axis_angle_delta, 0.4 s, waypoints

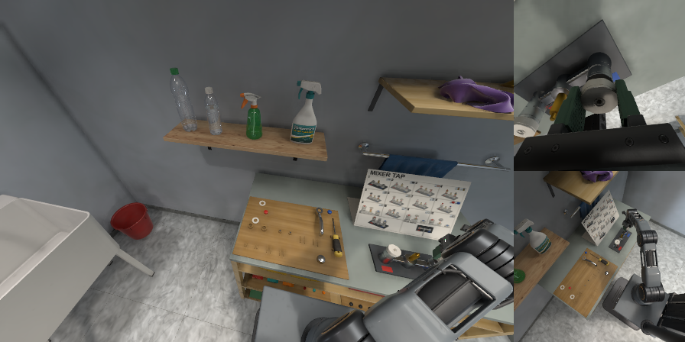R 432 -470 114, 0 0 -100, -37 -93 0, 42. Base. Camera 21 184 808, 72 16 -68, 21 -98 0

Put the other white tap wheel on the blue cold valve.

position: 0.0 0.0 -1.3; rotation: -0.65 -0.75 -0.09 0.1; gripper: 3.3
